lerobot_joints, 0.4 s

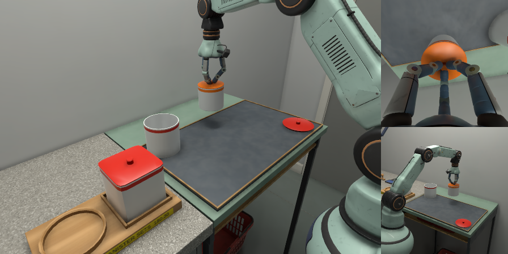R joints 11 30 65 1 77 -58, 572 -112 1113, 0 0 -100, 68 73 0, 9, tips 0 -13 145, 11 6 146, -11 6 146. Torso joints 284. Base. Camera -35 542 1393, 66 -59 -48, -68 -74 -3
{"j1.pos": 11.2, "j2.pos": 30.5, "j3.pos": 65.0, "j4.pos": 1.3, "j5.pos": 77.1, "j6.pos": -58.2, "grip.pos": 7, "thumb_x.pos": 0.0, "thumb_y.pos": -12.9, "thumb_z.pos": 145.1, "index_x.pos": 10.8, "index_y.pos": 6.0, "index_z.pos": 145.7, "middle_x.pos": -11.4, "middle_y.pos": 6.1, "middle_z.pos": 145.5, "t1.pos": 283.6, "forward.pos": 0.0, "left.pos": 0.0, "turn_left.pos": 0.0}

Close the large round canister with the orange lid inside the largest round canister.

{"j1.pos": 2.0, "j2.pos": 28.5, "j3.pos": 62.4, "j4.pos": 0.1, "j5.pos": 81.7, "j6.pos": -48.8, "grip.pos": 0, "thumb_x.pos": 0.0, "thumb_y.pos": 2.0, "thumb_z.pos": 136.5, "index_x.pos": -10.1, "index_y.pos": -5.8, "index_z.pos": 131.6, "middle_x.pos": 9.4, "middle_y.pos": -5.7, "middle_z.pos": 131.6, "t1.pos": 283.7, "forward.pos": 0.0, "left.pos": 0.0, "turn_left.pos": 0.0}
